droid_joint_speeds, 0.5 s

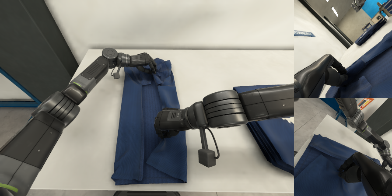R joints 114 49 -110 142 -110 43 -149, 312 -61 50, 0 0 -100, 34 94 0, 0, tips 15 41 125, 21 52 126, 2 48 126, -13 47 122, -28 49 109. L joints 74 13 -55 46 124 -60 -85, 651 -33 51, 15 -61 -78, 0 79 -61, 0, tips 16 -38 125, 21 -51 126, 7 -49 126, -12 -47 122, -28 -49 110. Torso joints 190. Base. Head 0 43. Camera 151 -1 466, 62 0 -79, 0 -100 0

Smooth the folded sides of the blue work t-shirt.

[-0.12, -0.01, -0.05, -0.01, 0.10, -0.23, -0.45, 1.00, 0.000, 0.000, 0.000, 0.000, 0.000, 0.000, 0.000, 0.000, 0.000, 0.000, 0.000, 0.000, 0.000, 0.000, 0.000, 0.00, 0.00, 0.00, 0.00, 0.00, 0.00, 0.00, 1.00, 0.000, 0.000, 0.000, 0.000, 0.000, 0.000, 0.000, 0.000, 0.000, 0.000, 0.000, 0.000, 0.000, 0.000, 0.000, 0.000, 0.000, 0.000, 0.000, 0.00, 0.00]
